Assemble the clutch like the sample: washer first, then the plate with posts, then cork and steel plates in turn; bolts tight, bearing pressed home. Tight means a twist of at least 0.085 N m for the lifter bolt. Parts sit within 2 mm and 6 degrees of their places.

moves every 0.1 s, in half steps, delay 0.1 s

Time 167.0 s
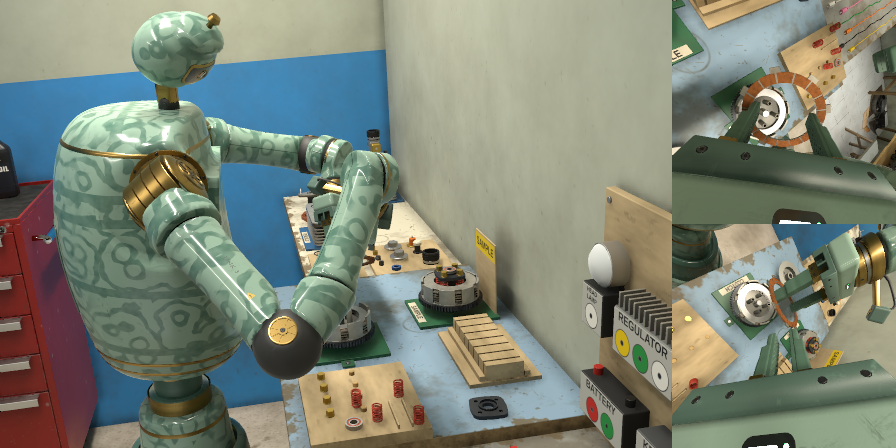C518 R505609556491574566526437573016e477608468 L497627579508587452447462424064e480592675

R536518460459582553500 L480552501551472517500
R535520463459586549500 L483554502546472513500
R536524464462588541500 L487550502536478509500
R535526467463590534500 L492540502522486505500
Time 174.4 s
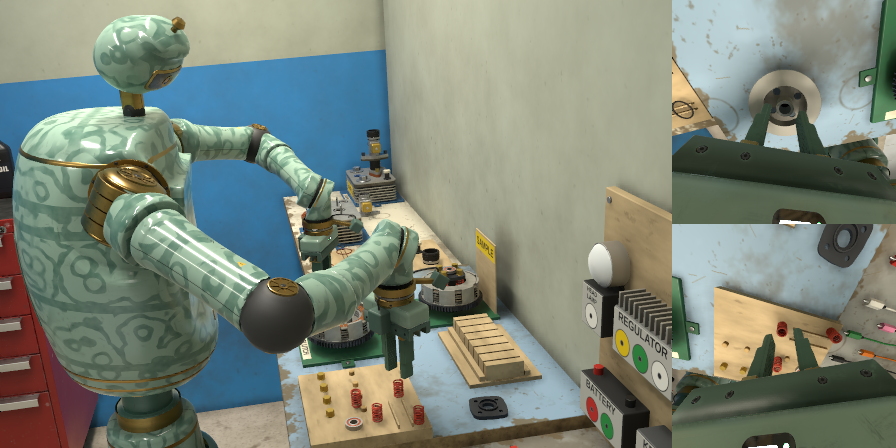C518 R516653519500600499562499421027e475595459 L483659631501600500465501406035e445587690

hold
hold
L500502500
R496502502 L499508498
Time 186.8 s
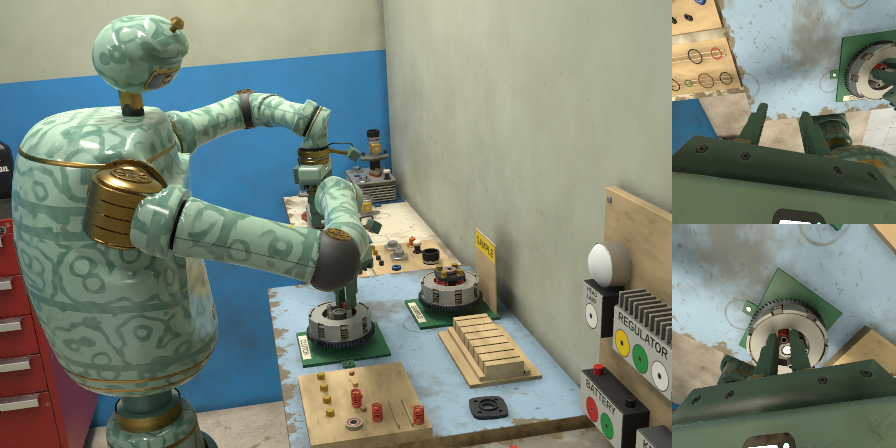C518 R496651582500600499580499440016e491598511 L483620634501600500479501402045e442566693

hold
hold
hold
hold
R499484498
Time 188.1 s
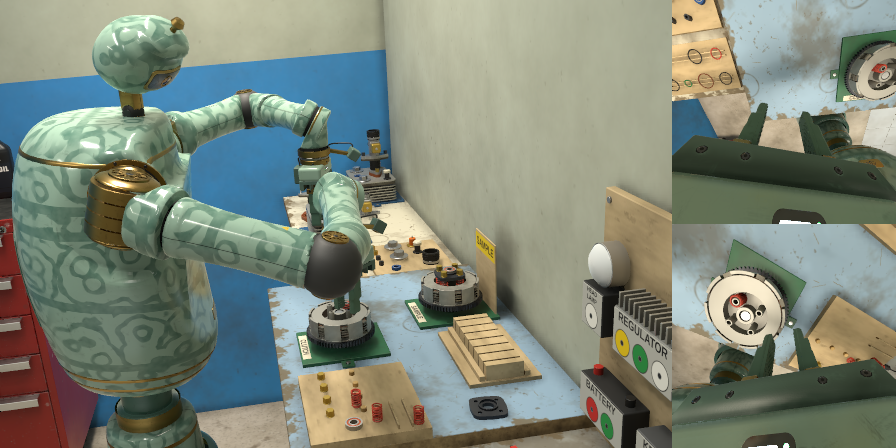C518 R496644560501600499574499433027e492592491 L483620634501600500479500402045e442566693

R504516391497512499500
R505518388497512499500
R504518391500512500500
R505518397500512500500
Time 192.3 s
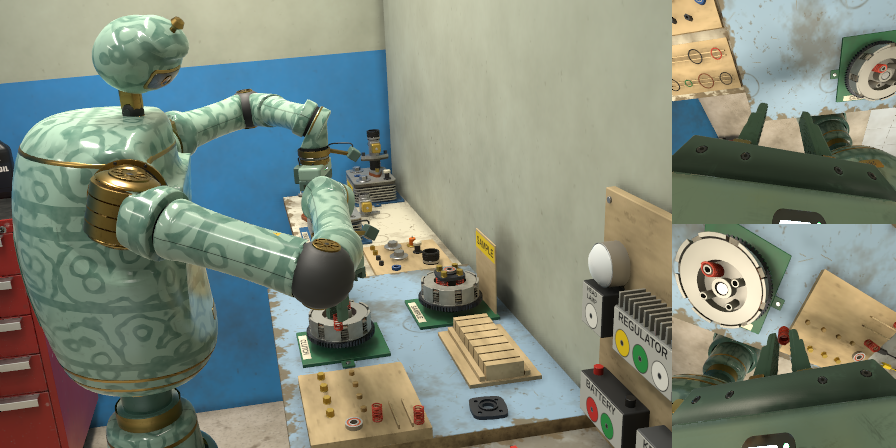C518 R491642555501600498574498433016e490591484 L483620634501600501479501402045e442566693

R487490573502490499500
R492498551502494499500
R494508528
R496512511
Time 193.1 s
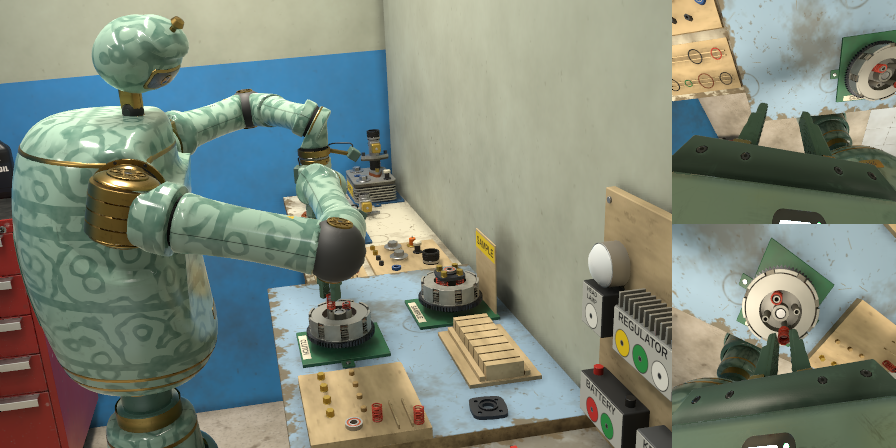C518 R488642573501600499579499439016e493591502 L483620634501600500479501402045e442566693

R500498500
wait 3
R499500498500498500500
R498504496498498501500
R498508496498498501500
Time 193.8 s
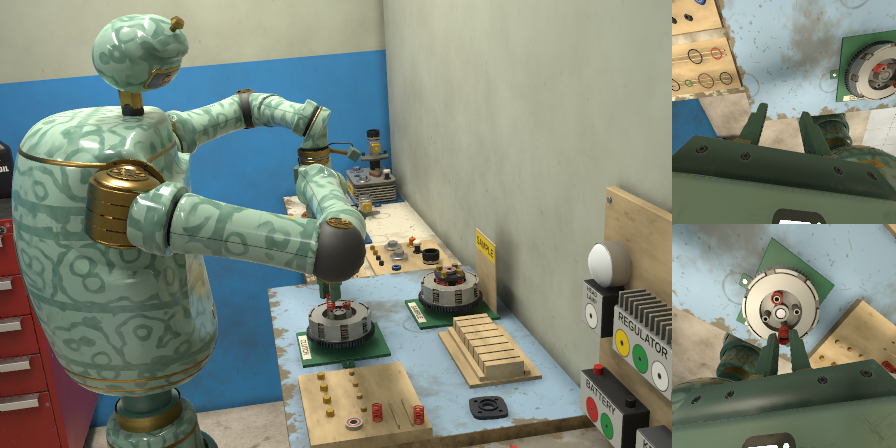C518 R488642573501600499580499440016e493591502 L483620634501600500479501402045e442566693

R499508498
R500508500e497516499
R500510500
R500510500
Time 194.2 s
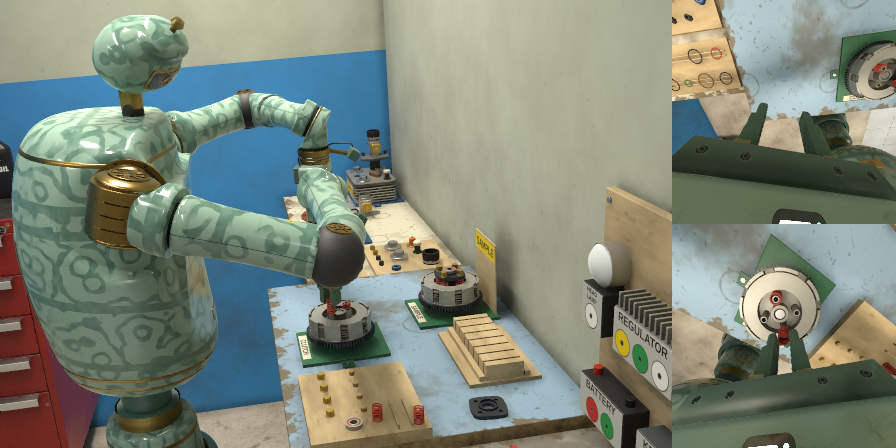C518 R488644573500600498580499440016e493593502 L483620634501600500479501402045e442566693

R500510500
R497510499
R497510499
R500510500
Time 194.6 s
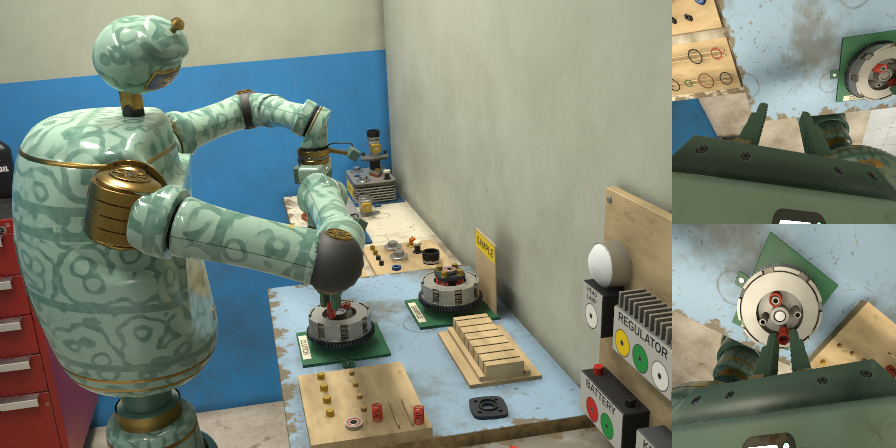C518 R488647573500600498580499440016e492595502 L483620634501600500479501402045e442566693

R500510500
R499510498
R499508498
R500508500
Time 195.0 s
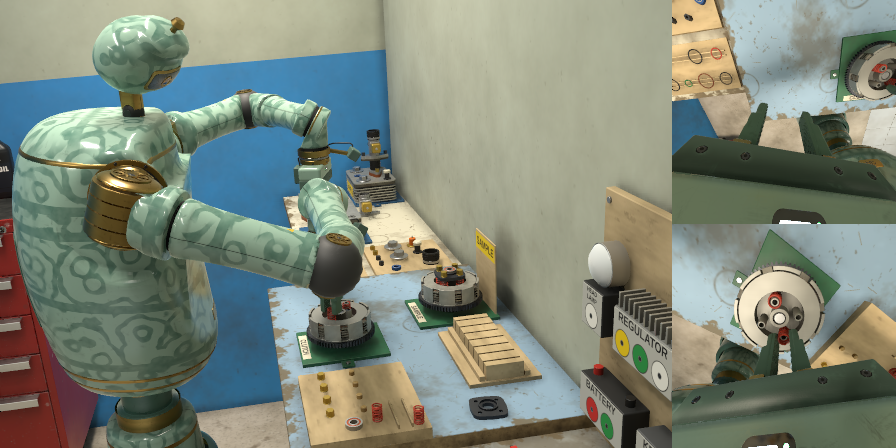C518 R488649573500600498580499440016e492597502 L483620634501600500479501402045e442566693

R500508500
R498506501
hold
R500500500500500500510
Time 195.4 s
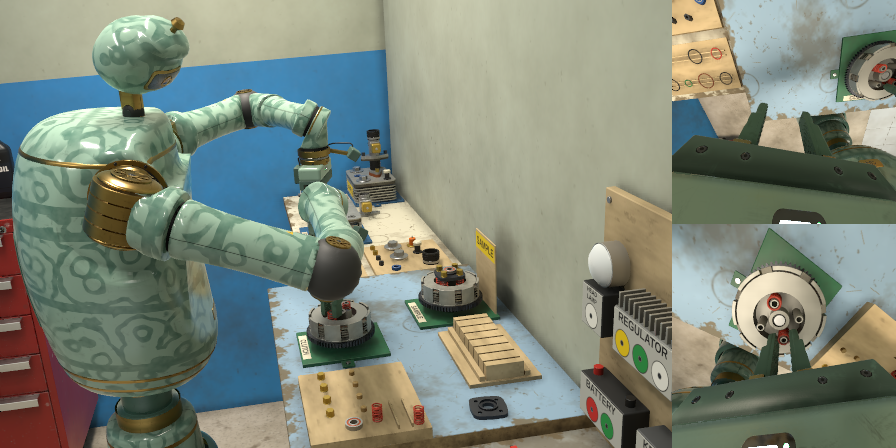C518 R488651573500600498580499440016e491598502 L483620634501600500479501402045e442566693

R499498498500500500507
hold
hold
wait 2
R500484500
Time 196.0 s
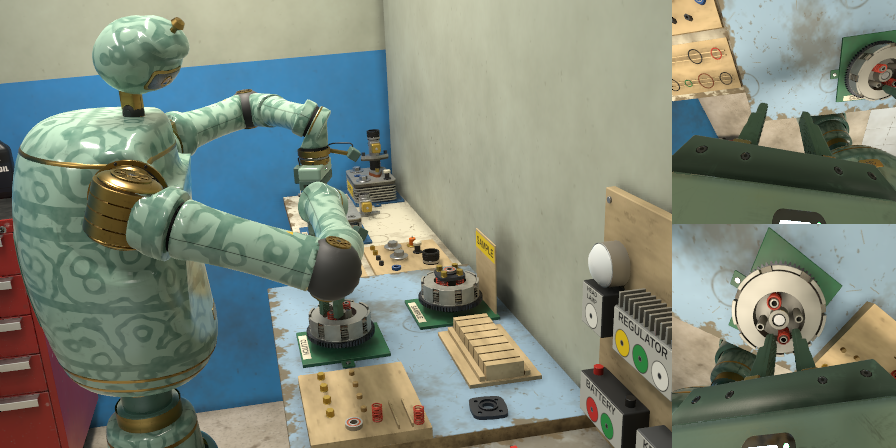C518 R488650573500600498580499440023e491598502 L483620634501600500479501402045e442566693

R501470497
R505468482500502500500
R509472460500504500500
R518482429500508500500e492490428
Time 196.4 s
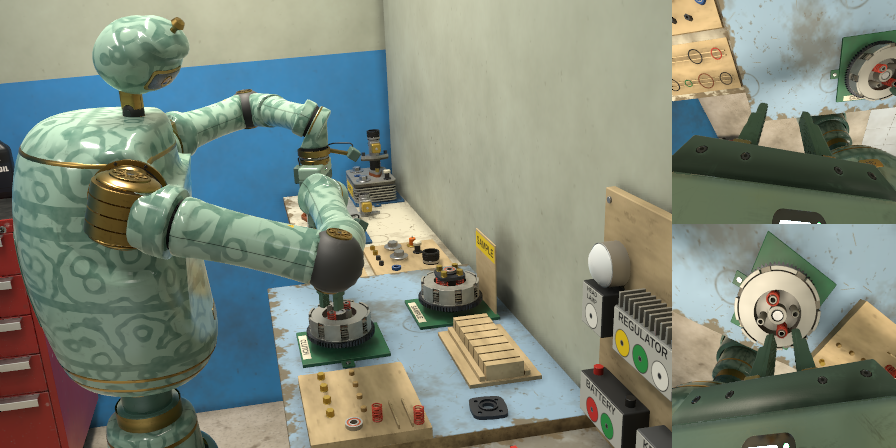C518 R489646571500600498580499440023e492594500 L483620634501600500479501402045e442566693

R526496403500510500504
R528506393500512500500
R529510390499512498500
R529514392499512498500
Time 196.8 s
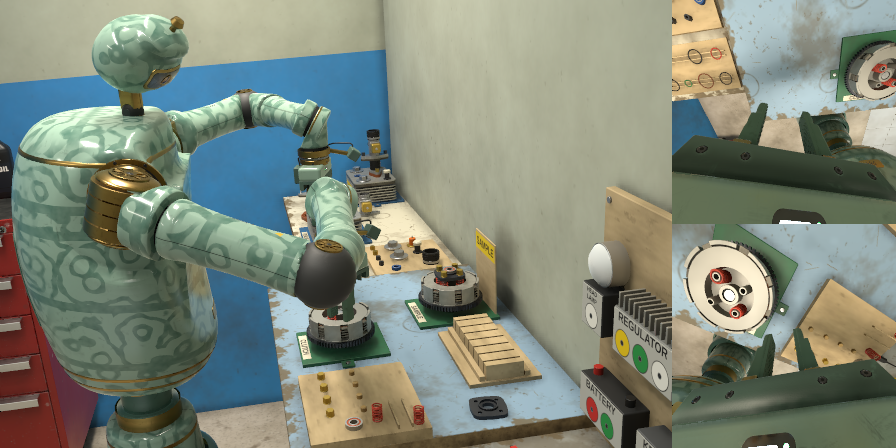C518 R494644552500600499575499434027e488592481 L483620634501600500479501402045e442566693

R530514389500512500500e445506407
R529516390498512501500
R529518392497512499500
R528518395497510499500
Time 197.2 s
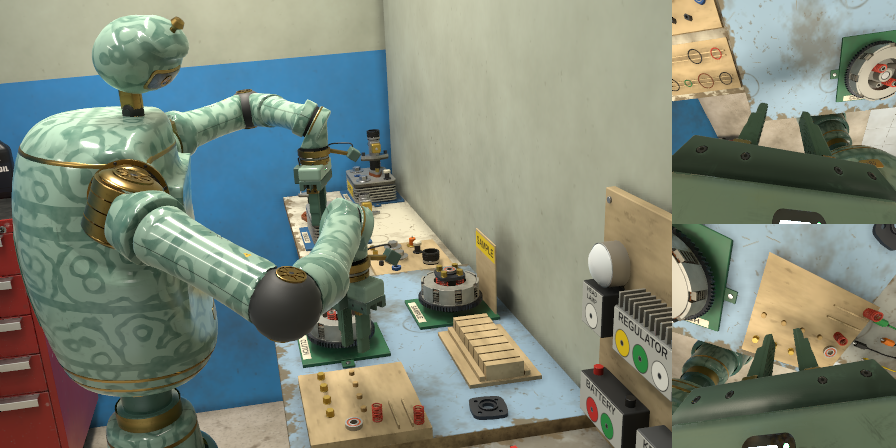C518 R499647531500600499570499428027e476593460 L483620634501600500479500402045e442566693

R524518404499510498500
R519516426499508498500
R515514448500506500500
R509510469
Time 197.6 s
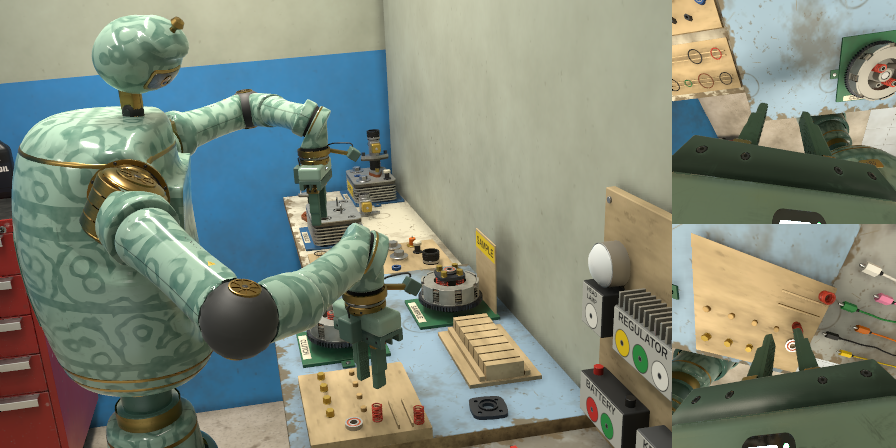C518 R504651507501600499563498423027e465590447 L483620634501600500479501402045e442566693

R504508485
R501504493
hold
hold
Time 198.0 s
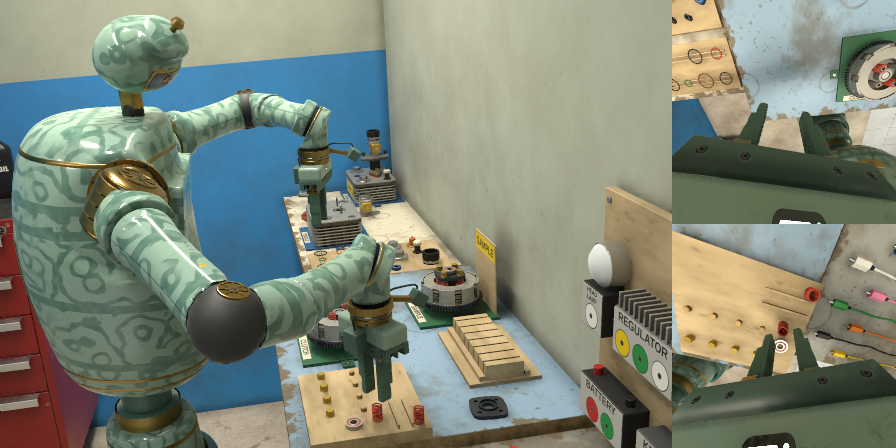C518 R505653502500600499562499422027e462590446 L483620634501600500479501402045e442566693

R498500501
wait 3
R497502504499502498500
R495508504
R496520502
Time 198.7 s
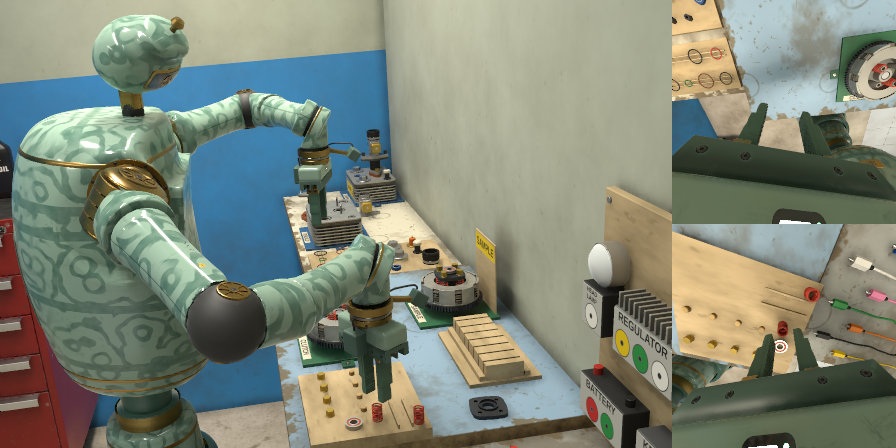C518 R505653502500600499562499422027e462590446 L483620634501600500479501402045e442566693

R498528501
R498524501
R500514500
R500506500
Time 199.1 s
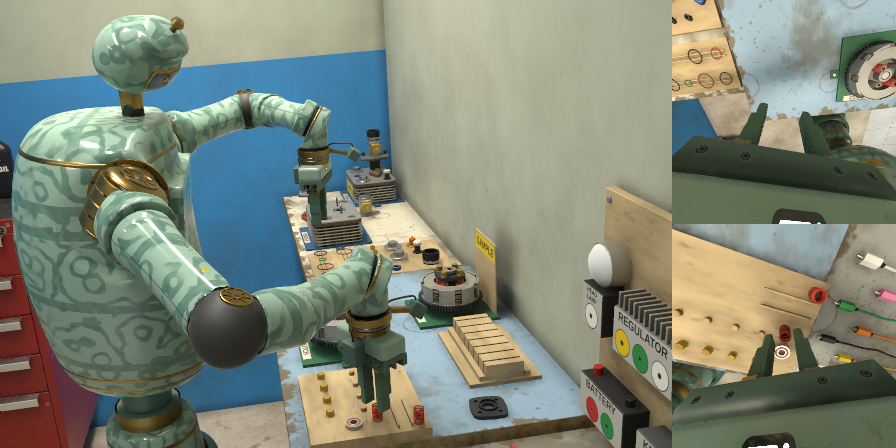C518 R505658503501600498562498421027e462593446 L483620634501600500479501402045e442566693

R500502500
hold
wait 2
R499498498
R499498498500500500485
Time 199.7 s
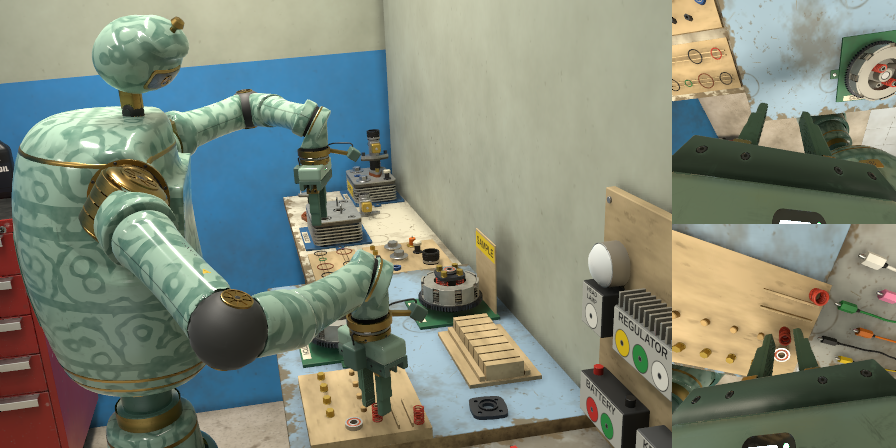C518 R505659503501600498562498421027e462593446 L483620634501600500479501402045e442566693

hold
R500500500
hold
R500498500500500500495
R500486500
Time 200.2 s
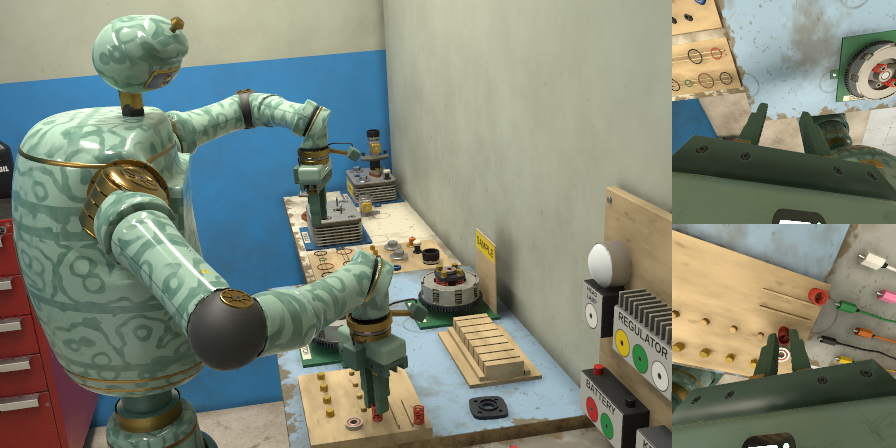C518 R505659503501600498562498421016e462593446 L483620634501600500479501402045e442566693

R497472504500498500500
R491464527500496500500
R485460556500496500500
R479464584500494500500
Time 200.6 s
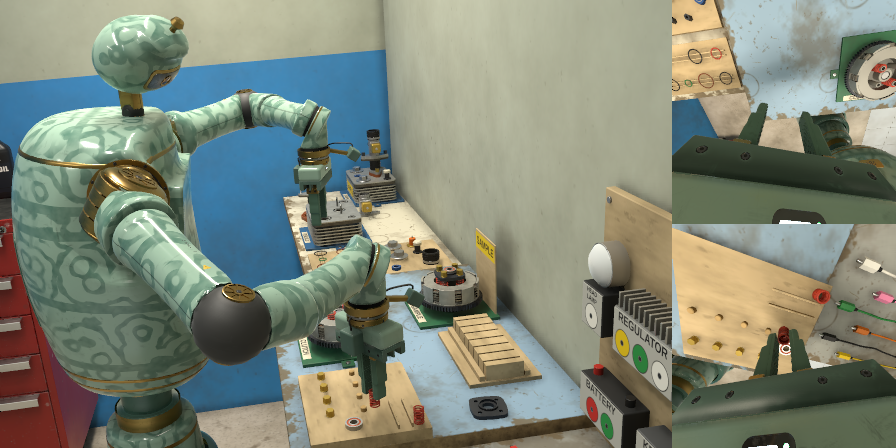C518 R504654505501600498563498422016e463591447 L483620634501600500479501402045e442566693

R473468600500490500500
R472472607501490502500
R471476610501490502500
R471480610500490500500
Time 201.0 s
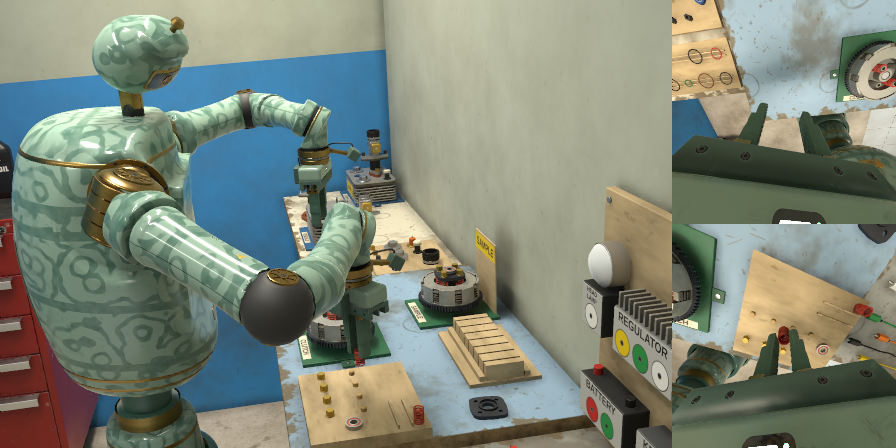C518 R499647529501600498568498427016e475592459 L483620634501600501479501402045e442566693

R470480611500490500500
R471480610501490502500
R471480610501490502500e538498604
R471482610503488501500
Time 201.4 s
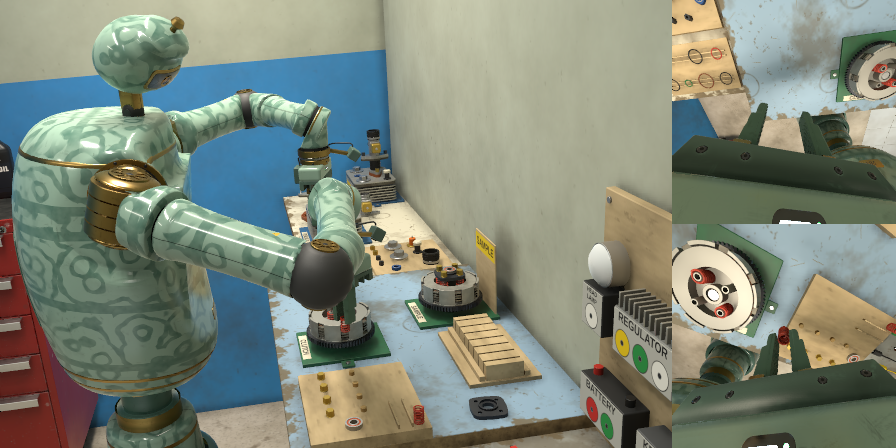C518 R494643553501600497574497432016e488591479 L483620634501600501479501402045e442566693

R470486606503490501500
R473488596500492500500
R482492576502492499500
R486498554503494501500e498508550
